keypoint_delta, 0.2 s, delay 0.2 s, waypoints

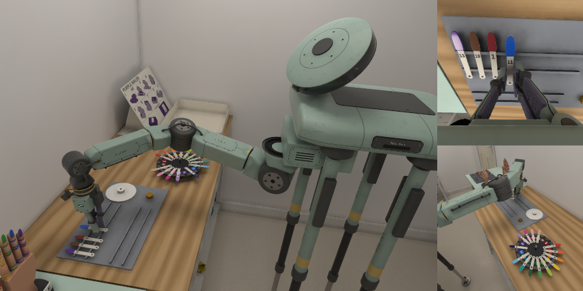R -359 806 806, 14 99 -2, 12 0 99, 11. Base. Camera 853, 3 50 87, 100 -7 0

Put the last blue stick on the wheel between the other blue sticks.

R553450563507500520481500508 B500500500
